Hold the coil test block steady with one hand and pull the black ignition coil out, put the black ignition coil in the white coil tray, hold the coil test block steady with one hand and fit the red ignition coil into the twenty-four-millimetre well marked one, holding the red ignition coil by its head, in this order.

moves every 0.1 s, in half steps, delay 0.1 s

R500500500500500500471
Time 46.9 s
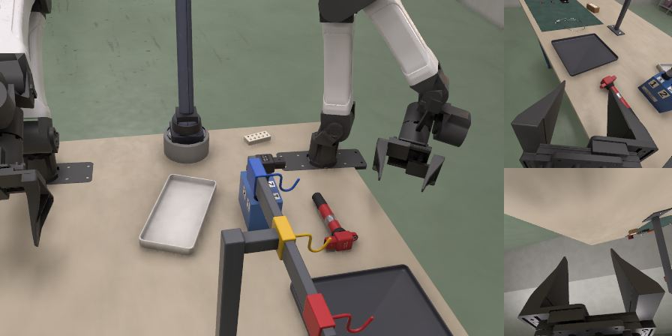C536 R420640388519545413598499521075 L577642437469543415407504536075

R505500502505500497500 L493500499502504495500
R513502505513500494500 L481498498504508489500
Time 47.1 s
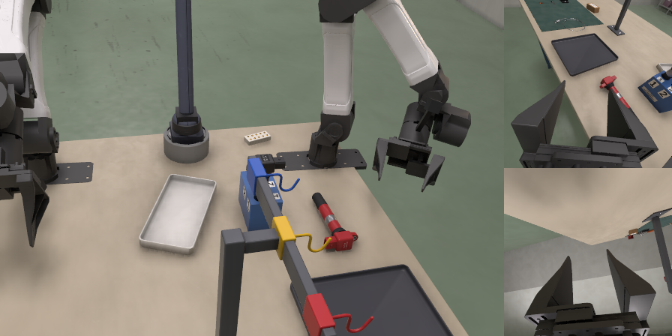C536 R421640388520546413598499521046 L577642437469543416407504537075

R524504508522502491500 L468498498506514479500
R537506511532504489500 L454498498509520473500
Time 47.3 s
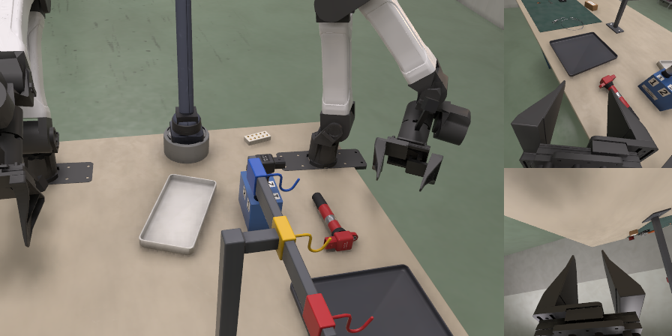C536 R423640389520550416598495521046 L575642437468546417409509540075

R543506515539504488500 L446500500509524469500
R545506518540506487500 L445498502510526466500
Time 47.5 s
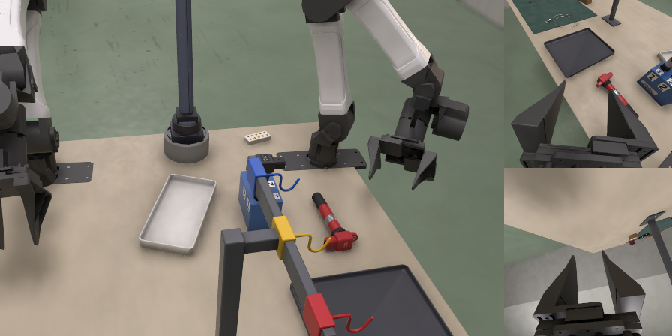C536 R427641390522558422598488518046 L570641437467552421414517547075

R545506520541506489500 L446498504507526465500
R548504521541506489500 L447498506507526465500
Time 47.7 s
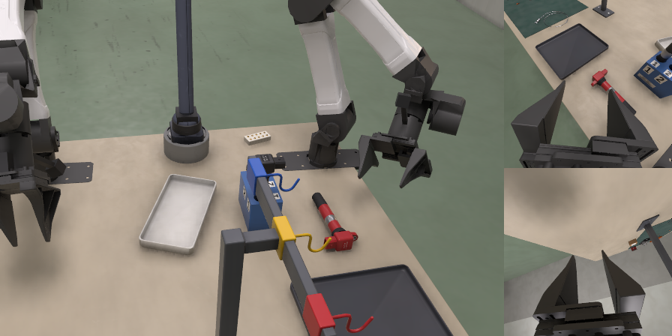C536 R430641391523565427597483516046 L566641437466556425418522553075

R549504523542506490500 L448500508507526463500
R550504525542508490500 L449500509507526463500
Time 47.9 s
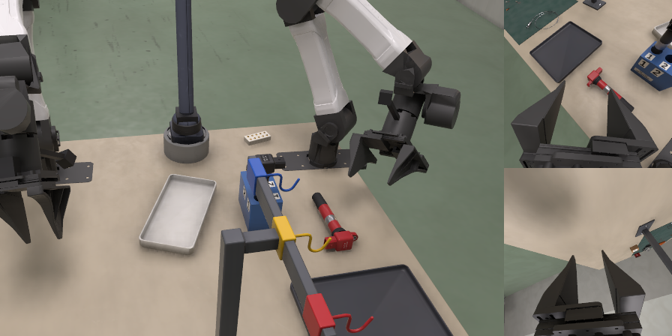C536 R436641393524575438597477510046 L560641438467563430428532562075

R550504525542508490500 L450498511505526464500
R551502526542508490500 L453498512503526465500
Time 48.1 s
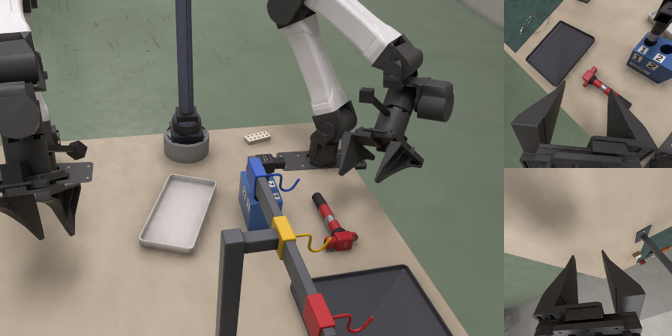C536 R440642395525581447596473505046 L555641438469568433438539568075

R553500527543508492500 L452498517503526465500
R553500527543508492500 L455498518503526465500
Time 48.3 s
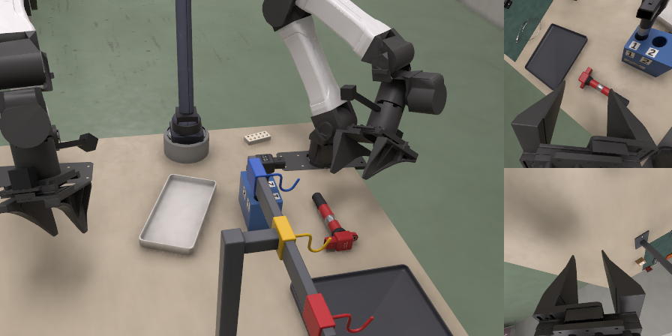C536 R444642396526586455596471500046 L552641439470570436446544572075

R554498529543508492500 L456500519504526467500
R554498529543508492500 L457500521502526468500
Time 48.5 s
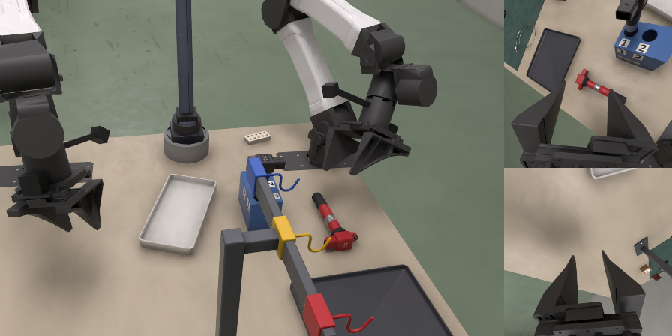C536 R451641399528591469595469492046 L546640441473575440461549578075

R554496529543508492500 L459500525502528468500
R554496529541508493500 L461500526499528467500
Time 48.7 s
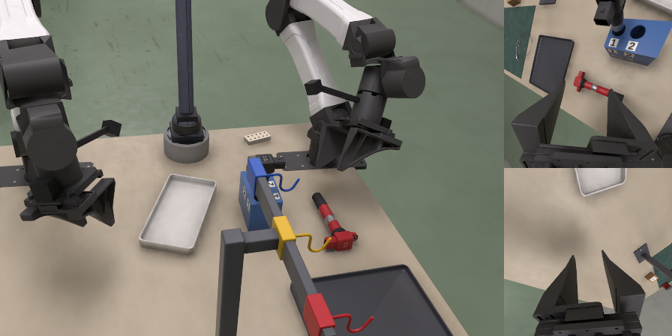C536 R456641401529594481594468485046 L542640444476578442474552581075

R556494528541508493500 L466500526499528467500
R559492529543508492500 L467500527499528467500
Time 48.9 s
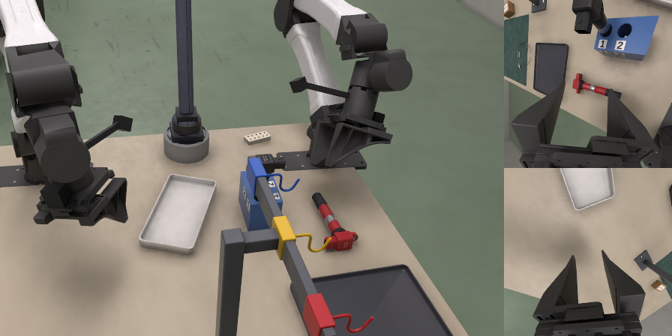C536 R461641404531595492592468479046 L539640446479580444488555583075

R561492528543510492500 L470498526500528469500
R561492528544510494500 L472498525500528469500
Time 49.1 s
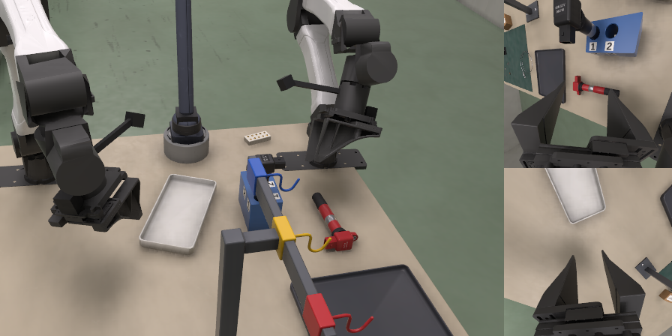C536 R466640406534594504591469472046 L536640448482582446502556583075

R561492528542508495500 L475500526498530470500
R561492528541508493500 L477500525498530470500
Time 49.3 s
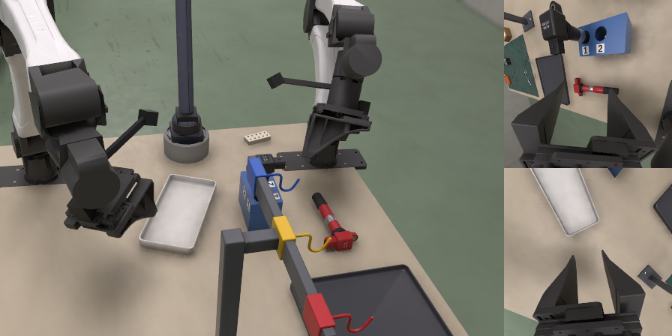C536 R472639409536592515589471466046 L533640451484583447516555582075

R561490528541508493500 L478500524498530470500
R561488528543510492500 L479500521498530470500
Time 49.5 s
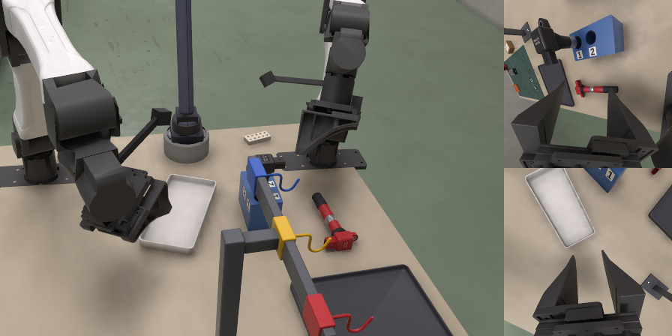C536 R478639411538589526588474460046 L531640453487584448529554579075

R560488526543510492500 L478502520497530470500
R558488527543510492500 L480504519497530470500
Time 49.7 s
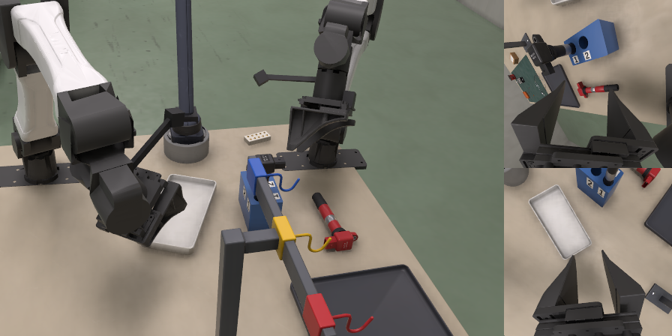C536 R483638413541584536586477454046 L529640455490585448542551575075

R557490525544508494500 L479504517497530470500
R554490525542510495500 L479504517496530469500
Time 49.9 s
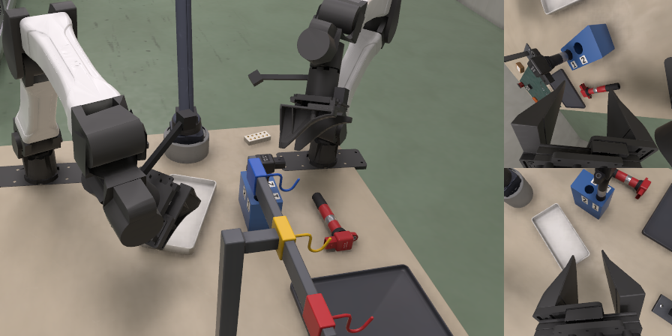C536 R488637416544577545584482449046 L527641456492585448554547569075

R553490525542510495500 L478504515496530469500
R553490525542510495500 L478504513494530470500
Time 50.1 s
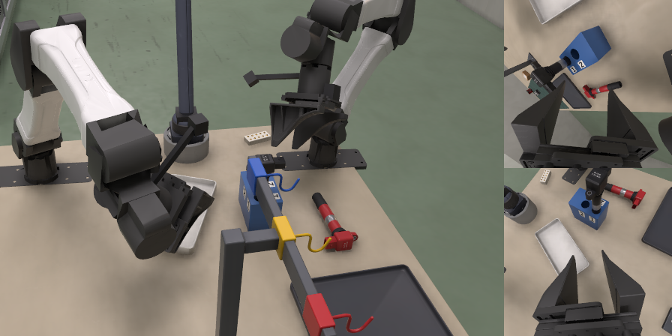C536 R492636417547572551583485445046 L525641457495585448563544564075

R550494525540510496500 L478504513494530470500
R545496523534508497500 L478506513494530470500
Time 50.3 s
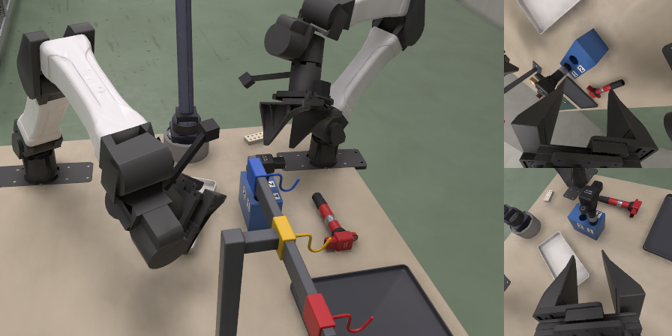C536 R498636420550562560580493441046 L522641459498584446575537555075

R537502522526506498500 L478506511491530469500
R530506521517504498500 L478506511489528470500
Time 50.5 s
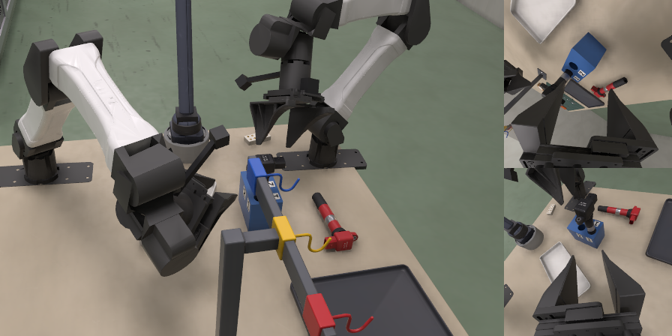C536 R502636422552557564579498439046 L520642460501583444584530546075

R521508516511502499500 L477504511489528470500
L477506511489530470500
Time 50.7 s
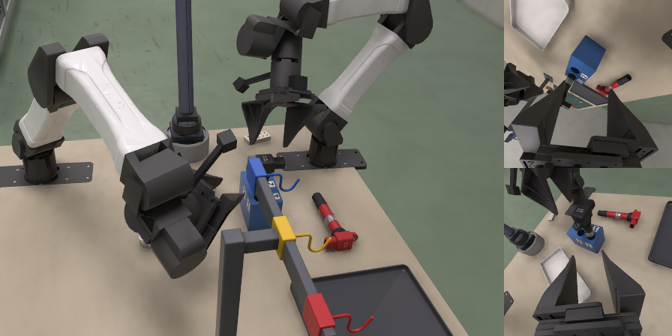C536 R504636423553554566578499438046 L518642461503581441590523537075

L476508510489530470500
L477510507488530470500
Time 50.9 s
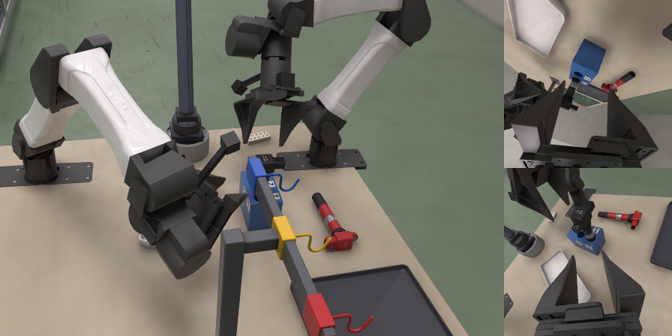C536 R504637424552554566578500438046 L515643462505578438595515527075

L479512503489526472500
L482514500489522477500
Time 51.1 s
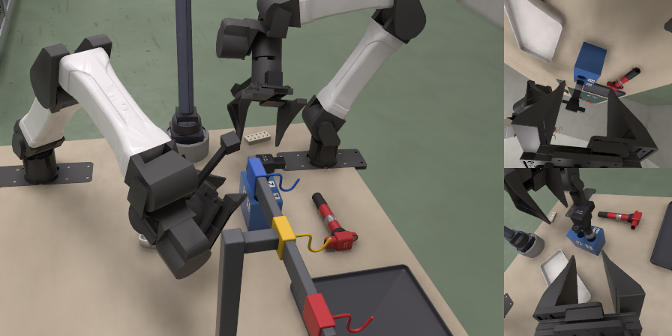C536 R504637424552554566578500438046 L513644462506576435598507518075

L487516495491518482500
L492518488493514486500
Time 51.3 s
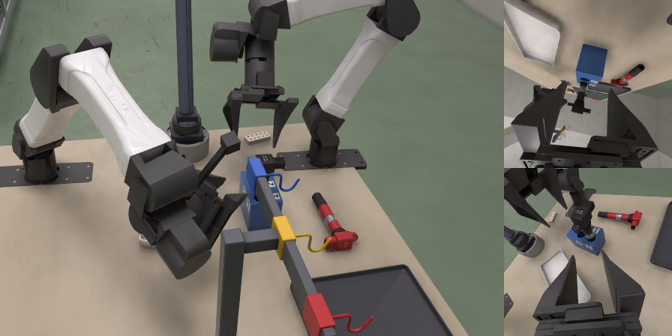C536 R504637424552554566578500438046 L512646462507573432599502512075

L497516488
hold
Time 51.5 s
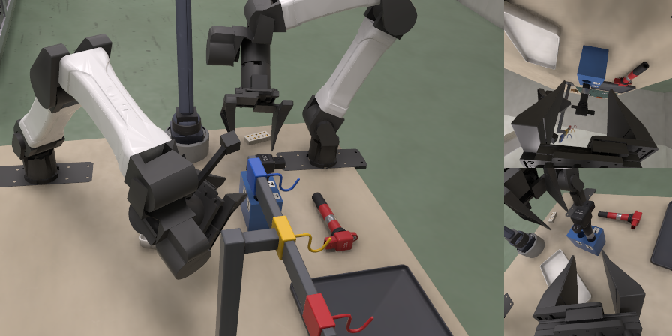C536 R504637424552554566578500438046 L512647461507572431600499509075

hold
hold
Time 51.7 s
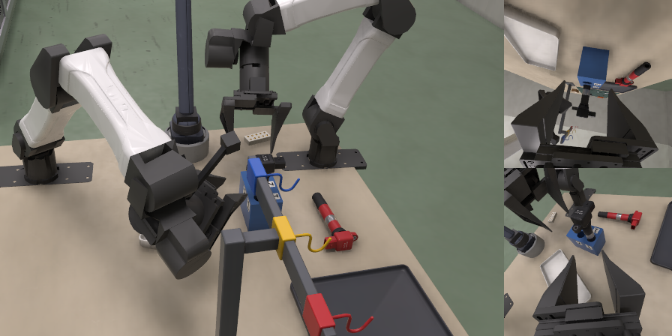C536 R504637424552554566578500438046 L512648461507572431600499509075

R506502508501500497500 L507512492501502497500
R510506515499500494500 L514526487504504498500
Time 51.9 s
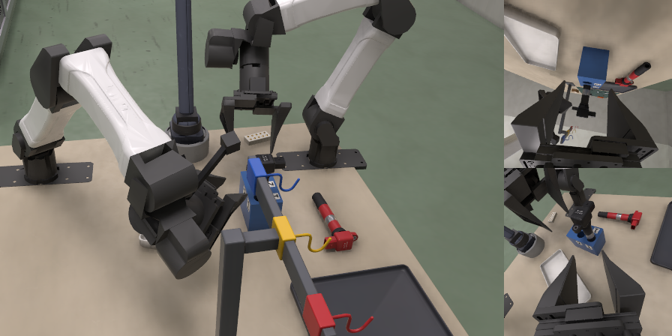C536 R505637424552554566579500438046 L512648461507572431600498509075

R512506521496500491500 L514536480
R512504525495500489500 L510540471503504501500
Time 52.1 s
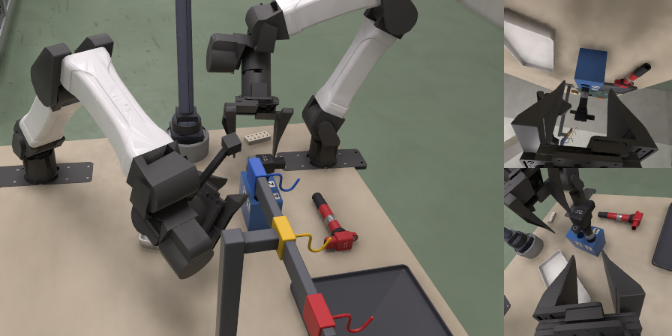C536 R506638426554553565579497438046 L514652459507573432600497507075

R513506527493500490500 L505542464
R512506525494500492500 L504542462
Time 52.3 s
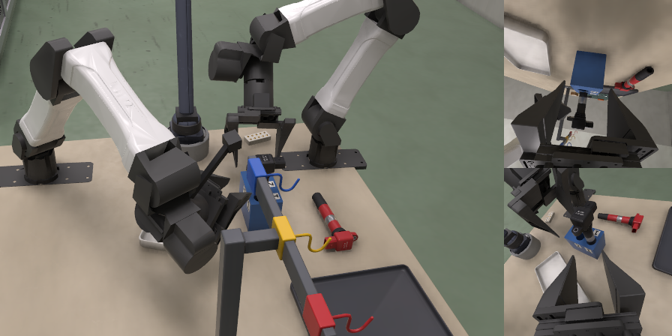C536 R507639429555553564578493438046 L514655456506574433600498507075

R513504522496500491500 L504536467
R510502520496500493500 L503530474
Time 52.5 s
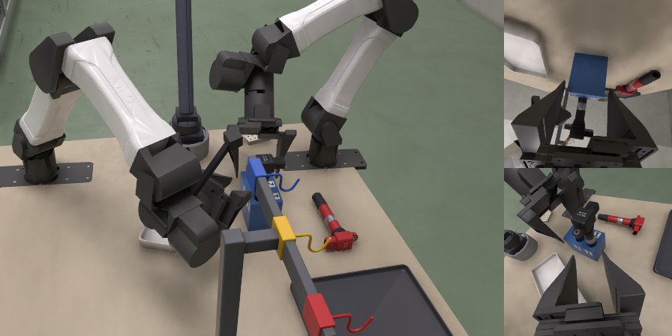C536 R508640431556553563578490439046 L515659452506574433600498507075

L499518485
R503496505
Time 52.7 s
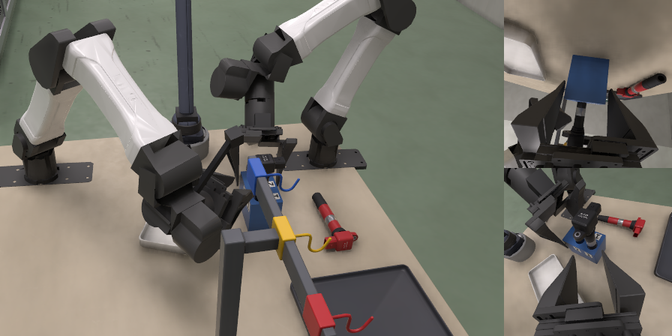C536 R508640432557553563578489439046 L515661451506574433600498507075

hold
L500502500
hold
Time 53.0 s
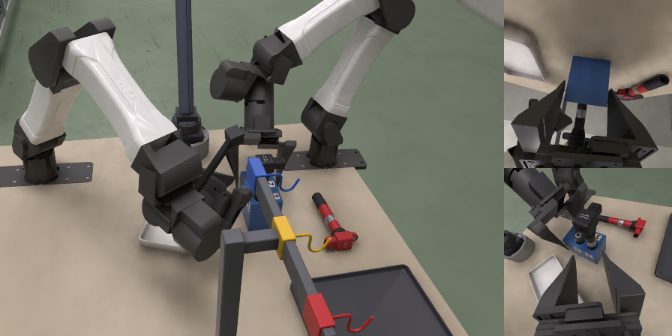C536 R508640432557553563578489439046 L515661450506574433600498507075

R502496504 L500502500500500500460
R506498508501502497500 L498502501500500500460
R512502516 L498500501500500500460
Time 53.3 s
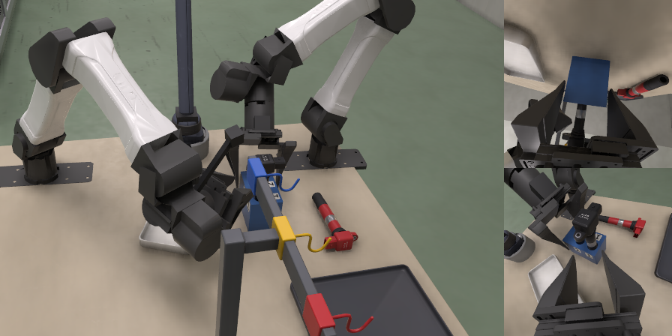C536 R509640432557553563578488439046 L515661450506573432600498507062

R519506520503502496500 L500500500500500500490
R521510525 L500500500500500500490
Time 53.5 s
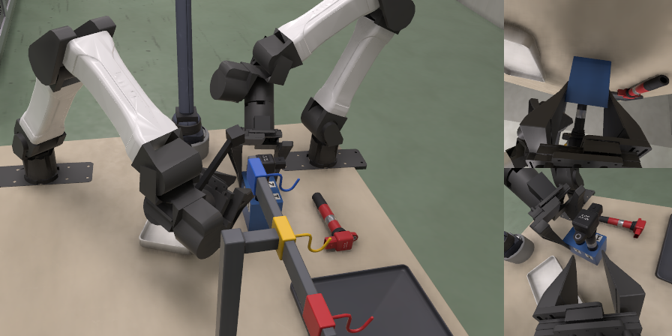C536 R510641434558553562578488438046 L515661450506573432600498507062

R523512524 L500500500500500500490
R521512525
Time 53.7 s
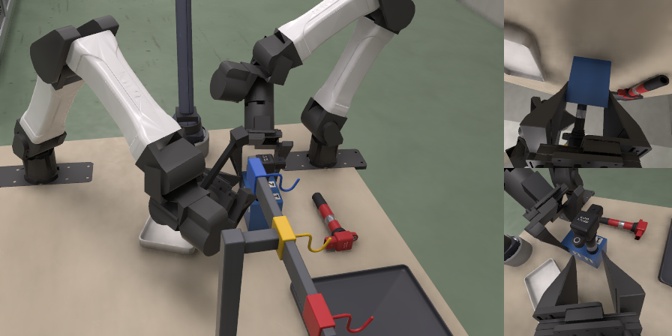C536 R512642436558552562577488438046 L515661450506573432600498507062

R520510522
R515510517
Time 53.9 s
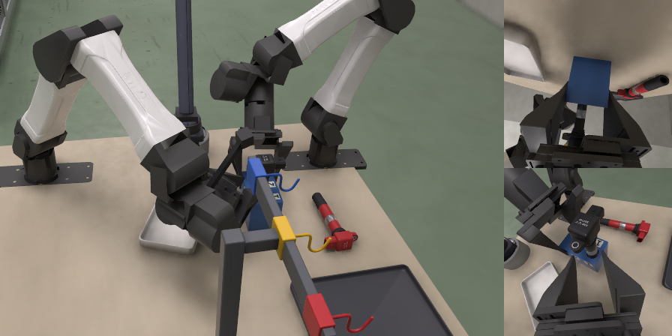C536 R514644438558552562577488438046 L515661450506573432600498507062

R510504511
hold
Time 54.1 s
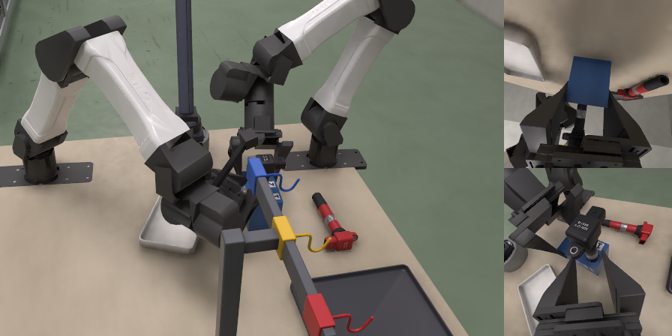C536 R515645439558552562577488438046 L515661450506573432600498507062

hold
hold
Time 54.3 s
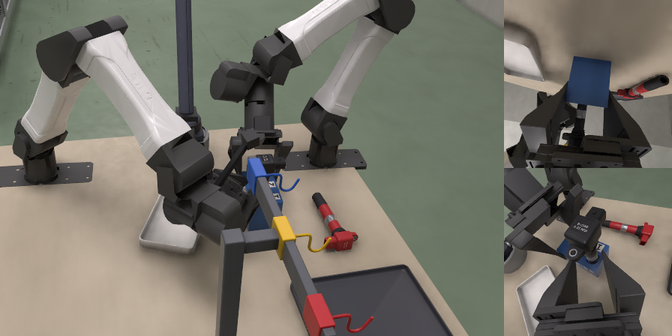C536 R515645440558552562577488438046 L515661450506573432600498507062

R511498504500498500500
R521498506502494499500
R520498504
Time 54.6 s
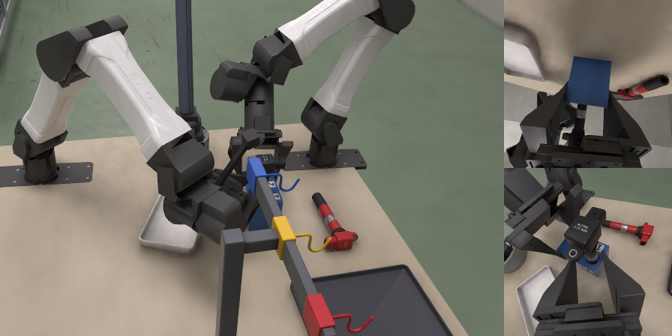C536 R516645440558552563577488438046 L515661450506573432600498507062

hold
hold
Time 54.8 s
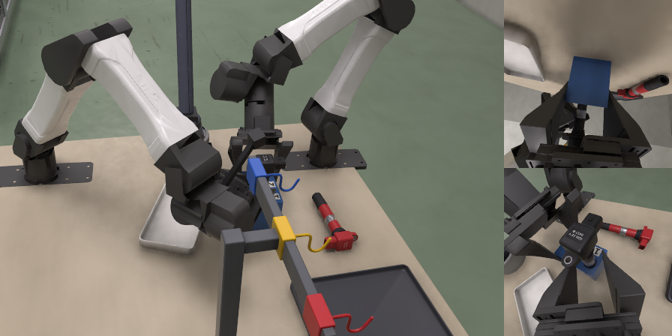C536 R518645440557551564579488439046 L515661450506573432600498507062

hold
R501500502500498500460
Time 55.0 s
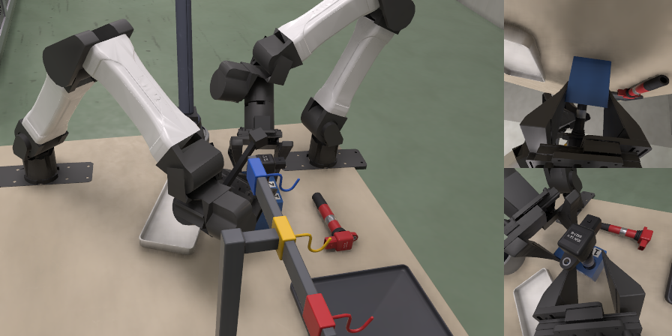C536 R518645440557552564579488439046 L515661450506573432600498507062

R501500502500498500460
R498500501502500499461
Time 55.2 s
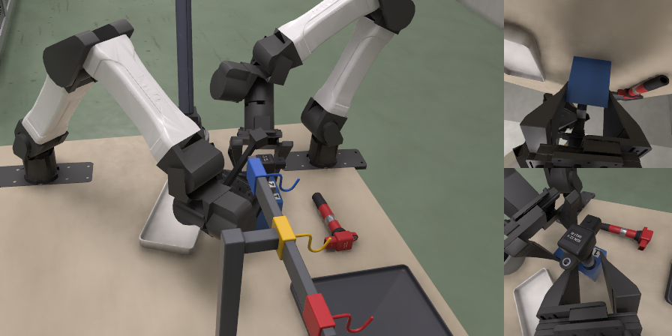C536 R518645440557552564579488440028 L515661450506573432600498507062

R500500500
R500500500500500500500
